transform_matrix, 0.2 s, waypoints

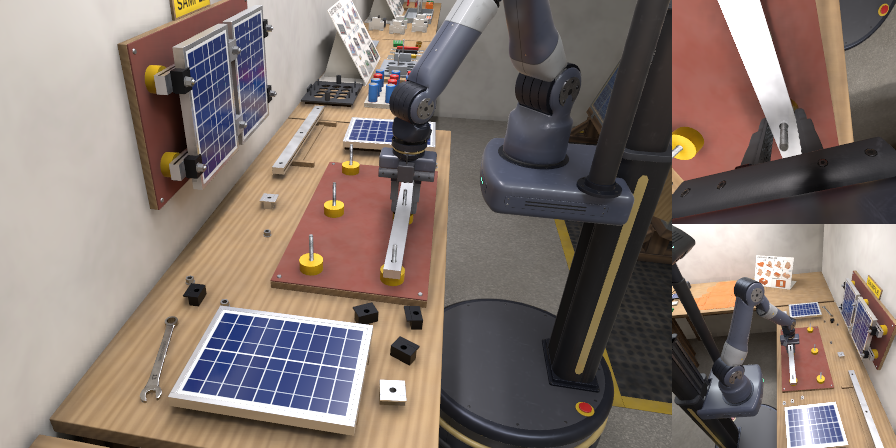R 344 278 52, 0 0 -100, -100 0 0, 30. Base. Camera 288 1271 604, 17 -84 -52, -98 -20 1
matrix: 0.003 -1.000 0.002 0.344 -1.000 -0.003 -0.005 0.278 0.005 -0.002 -1.000 0.052; gripper: 0.030
base: 0.000 0.000 0.000

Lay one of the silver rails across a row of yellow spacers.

matrix: 0.003 -1.000 0.001 0.345 -1.000 -0.003 -0.006 0.278 0.006 -0.001 -1.000 0.053; gripper: 0.042
